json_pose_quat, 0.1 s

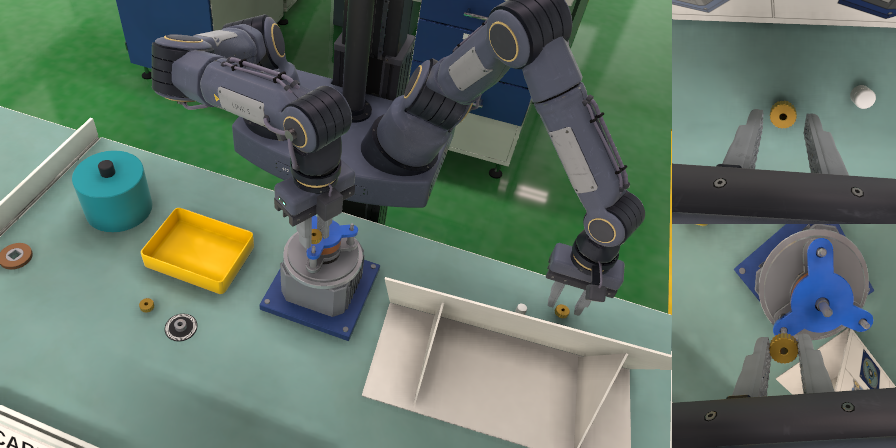R 489 113 204, 0 0 -100, -85 53 0, 23. L 326 534 33, 1 0 -100, 1 -100 0, 36. Base. Camera 1066 334 916, -64 -21 -74, -36 93 4
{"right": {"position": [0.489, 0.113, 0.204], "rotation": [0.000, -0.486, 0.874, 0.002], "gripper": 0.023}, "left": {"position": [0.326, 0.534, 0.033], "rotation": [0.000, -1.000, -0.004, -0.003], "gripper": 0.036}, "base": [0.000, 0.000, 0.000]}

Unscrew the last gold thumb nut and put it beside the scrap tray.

{"right": {"position": [0.477, 0.091, 0.217], "rotation": [-0.001, -0.352, 0.936, 0.001], "gripper": 0.000}, "left": {"position": [0.330, 0.520, 0.064], "rotation": [0.000, -1.000, 0.013, -0.003], "gripper": 0.076}}
